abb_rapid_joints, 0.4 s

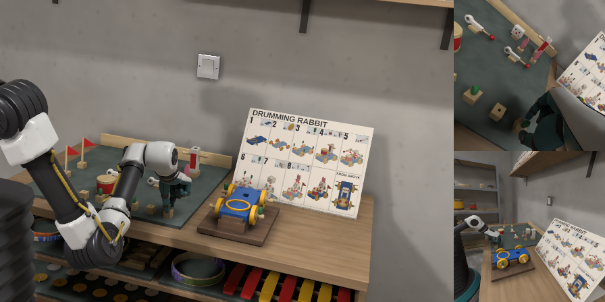R joints 10 24 112 21 -78 8, 491 -330 49, 5 0 -100, 100 1 5, 10, tips 15 29 125, 15 64 125, 7 44 74, -10 40 66, -21 39 60. Torso joints 343. Base. Camera -791 -831 690, 92 25 -32, 29 -95 9
MoveAbsJ [9.9,24.0,112.0,20.6,-78.1,8.4], vmax, fine, tool0;
g_MoveTo 9.9;
Set_thumb [15.0,29.0,124.5];
Set_index [15.4,64.4,125.4];
Set_middle [6.5,43.6,74.2];
Set_ring [-9.7,40.3,66.2];
Set_little [-21.0,38.7,59.8];
Set_torso [342.9];
Set_base [0.0,0.0,0.0];

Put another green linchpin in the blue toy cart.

MoveAbsJ [9.8,23.9,112.3,20.6,-78.1,8.6], vmax, fine, tool0;
g_MoveTo 3.0;
Set_thumb [15.0,34.5,124.5];
Set_index [15.4,59.4,125.4];
Set_middle [6.5,43.5,74.2];
Set_little [-20.7,38.7,59.8];
